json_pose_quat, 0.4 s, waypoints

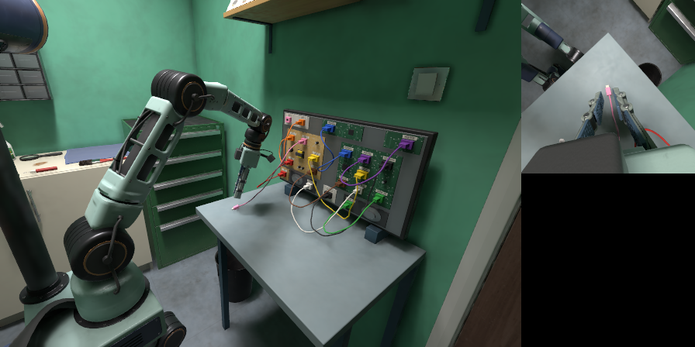R 506 140 81, -22 17 -96, 57 82 2, 24. Base. Camera -14 -516 488, 65 67 -37, 72 -69 2
{"arm": {"position": [0.506, 0.140, 0.081], "rotation": [0.133, -0.292, -0.946, -0.051], "gripper": 0.024}, "base": [0.000, 0.000, 0.000]}

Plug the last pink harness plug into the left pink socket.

{"arm": {"position": [0.501, 0.143, 0.062], "rotation": [0.133, -0.280, -0.950, -0.045]}}
